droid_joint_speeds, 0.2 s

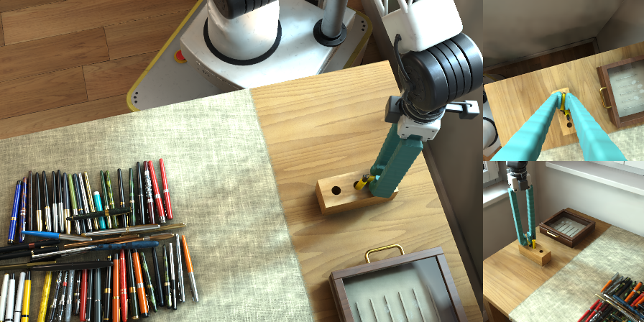R joints -58 6 111 0 63 126, 377 513 833, 0 0 -100, 92 39 0, 9. Torso joints 116. Camera 954 530 2110, -33 -20 -92, -52 85 1

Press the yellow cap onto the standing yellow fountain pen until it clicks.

[0.00, 0.00, 0.00, 0.00, 0.00, 0.00, 1.00, 0.000]
